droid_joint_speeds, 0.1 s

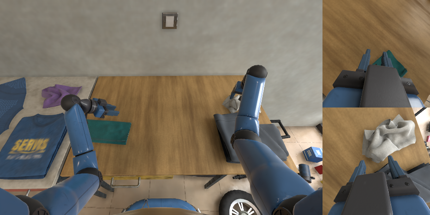R joints 21 42 71 -2 -99 0, 669 -450 907, 22 -13 -97, -37 -93 4, 67. L joints 21 19 100 42 -103 -61, 583 254 901, 38 -55 -74, -82 -57 0, 35. Torso joints 613. Base. Head 0 52. Camera 106 0 1532, 62 0 -78, 0 -100 0

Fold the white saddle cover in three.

[0.10, -0.04, -0.15, 0.17, 0.20, -0.24, 0.23, 0.00, 0.00, 0.00, 0.00, 0.00, 0.00, 0.63, 0.000, 0.000, 0.000, 0.00, 0.00, 0.00]
